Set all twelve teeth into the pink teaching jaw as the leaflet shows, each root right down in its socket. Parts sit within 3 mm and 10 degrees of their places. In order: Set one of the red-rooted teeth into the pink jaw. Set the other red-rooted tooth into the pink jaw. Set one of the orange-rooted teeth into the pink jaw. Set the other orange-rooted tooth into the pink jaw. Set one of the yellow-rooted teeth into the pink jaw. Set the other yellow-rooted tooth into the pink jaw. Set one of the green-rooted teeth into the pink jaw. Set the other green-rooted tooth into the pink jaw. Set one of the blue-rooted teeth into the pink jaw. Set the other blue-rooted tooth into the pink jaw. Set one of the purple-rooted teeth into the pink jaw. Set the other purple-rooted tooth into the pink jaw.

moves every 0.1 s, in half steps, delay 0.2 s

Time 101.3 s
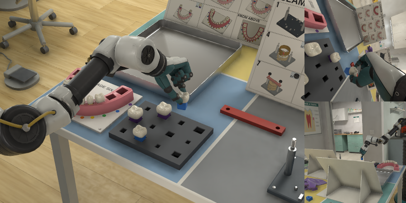C537 R513691512547588490521500598013t515528624i515568625m507544564r490541558l478541552e430659439

R417494537500458500500
R417492539502458500500
R415494538502458502500
R417492539500458502500
R419492539500458502500
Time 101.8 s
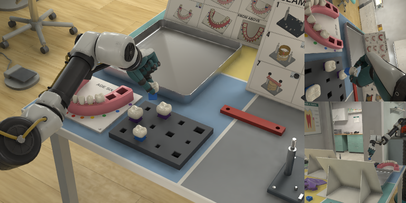C537 R494689522547588507486500599014t515528624i515568625m507545563r490542556l478542551e428662434

R419492539500458500500
R417494539500458500500
R423504535500460502500
R432522530500460502500
R451538523500468502500
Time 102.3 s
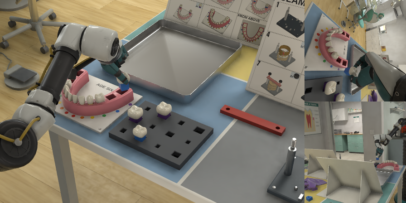C537 R474689532542588522453501588014t515528624i515568625m507545563r490542556l478542551e425665437

R475544511500480500500
R492534503
hold
hold
hold
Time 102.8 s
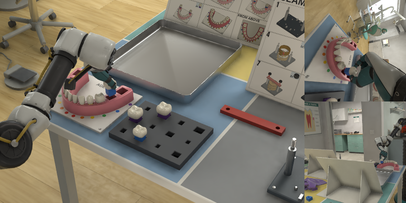C537 R468698535538588528440500580014t515528624i515568625m507545563r490542556l478542551e422668440

R498496498502500500500
R498500498504500502500
R498502498505500505500
R498504498505500505500
R498506498
R496510498
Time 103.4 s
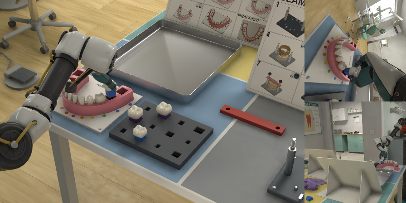C537 R468699535536588530440497580014t515528624i515568625m507545563r490542556l478542551e422668438

R496510500
R498508500
R498508500
R498508500
R496508500
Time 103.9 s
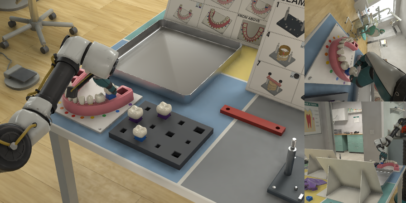C537 R468702535536588531440496580014t515528624i515567625m507545563r490542556l478542551e422668438

R498508500
R498508500
R498508500
R496508500
R496508500
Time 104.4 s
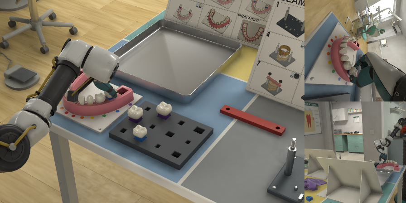C537 R468704535536588531440496580014t515527624i515567625m507545563r490542556l478542551e421669439

R498508500
R498504500
hold
R498496500
hold
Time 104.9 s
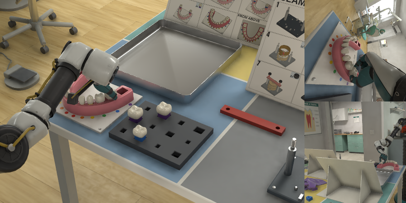C537 R468706535536588531440496580014t515527624i515567625m507545563r490542556l478542551e420670439

hold
hold
R498498500
hold
Rt501505499i501494498
Rt500501500i500499500
Rt500498500i500502500
Rt500497500i500503500
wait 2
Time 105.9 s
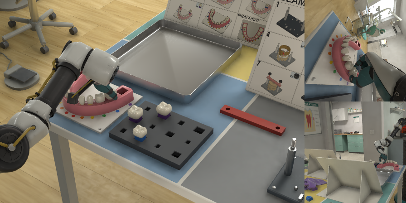C537 R468706535536588531440496580017t515526624i515569625m507545563r490542556l478542551e420669439

R498486500t500496500i500504500m500499504r500498502l500499501
R496466500i500503500m500499506r500498506l501498505
R498450496500506502500m500500506r500499506l500499504
R505446489499520506500m500500506l500499502
R511458477499532510500m500500506r500500502l501498503
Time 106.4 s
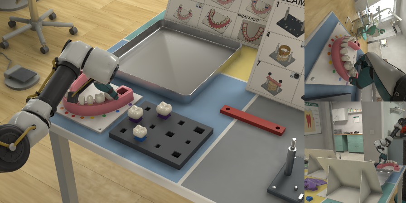C537 R468701535536588530441496581023t515521624i515574625m507544568r490540561l478540555e422668438

R518472468498538514500r500500502
R521484462498538514500t501499500r500500502
R523492458498538514500r500500502l500500501
R521496458498538514500t500499500r500500502l500501501
R523498458498540514500
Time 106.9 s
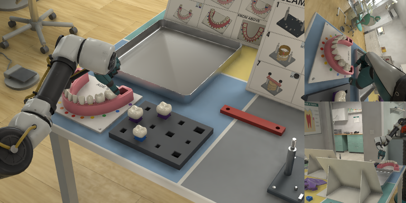C537 R472696528534592520464493593024t515520624i515574625m507544574r490540564l479538558e425665429

R523496460498540514500l500501501
R523498458498540514500l500500501
R525498459498540514500
R525498459498540514500
R525498461498540514500
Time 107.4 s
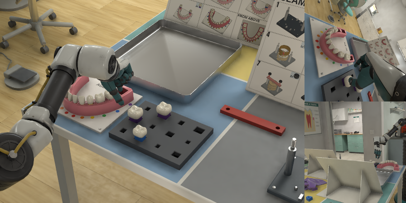C537 R478696517527596509498491600024t515520624i515574625m507544574r490540566l479539559e428661420

R523498458498540514500
R523498458498538514500
R523500458498538514500
R525502457498540514500
R525504459498540514500
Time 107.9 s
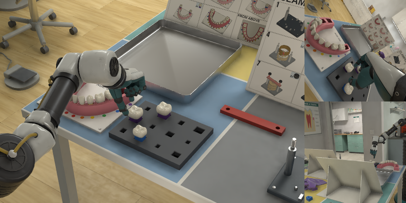C537 R484696507517599501531494595024t515520624i515574625m507544574r490540566l479539559e431655413

R522510462499536512500
R518518470499526508500
R510520479498514504500
R503512490498506502500
hold
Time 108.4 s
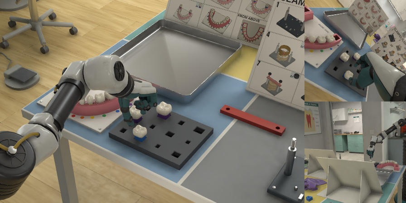C537 R490699498507600497556499583024t515520624i515574625m507544574r490540566l479539559e432652409

hold
hold
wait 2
R500498502
hold
hold
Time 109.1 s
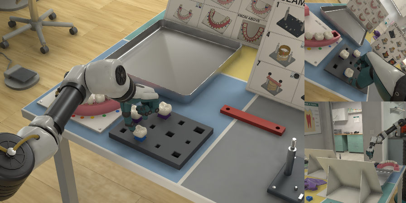C537 R490701497506600496557500582024t515520624i515574625m507544574r490540566l479539559e432653410

hold
R496508502
R496520502
R496530502
R498528502t500504500i500497500
R498522500i500496500
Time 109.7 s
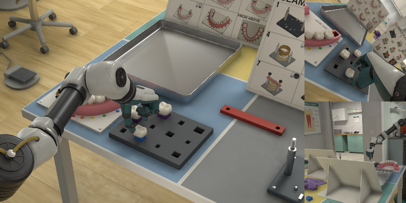C537 R490704498506600496557500582024t515520624i515574625m507544574r490540566l479539559e430656411

R498514500i500497500
Rt500502500i500497500
Rt500499500i499500500
Rt500503499i500496499
Rt500503500i500496500
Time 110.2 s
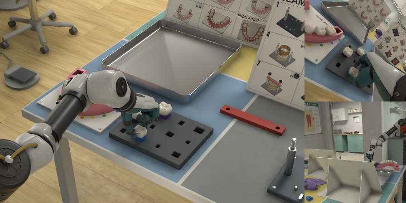C537 R490708498506600496557500582018t515524624i515570625m507544574r490540566l479539559e428659413

Ri500496500
Rt500499500i500501500
R498498500t500503500i501496499m499500499r500500499l500500499
Rt500508499i501492498m500500497r500500497l501500497
Rt501510498i501490498
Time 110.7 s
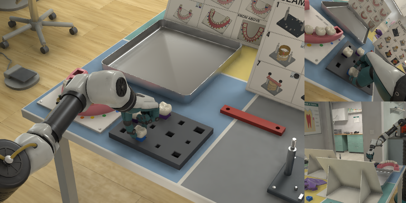C537 R490708498506600496557500582017t515524624i515568625m507544574r490540566l479539559e428659413

R498486500t501511498i501489498m500500497r500500497l501501497
R498466500500502500500m500500497r500500497l501501497
R496440504500510500500m500500497
R491418509500522500500m500500497r500500497l500500498
R477420526500534500500
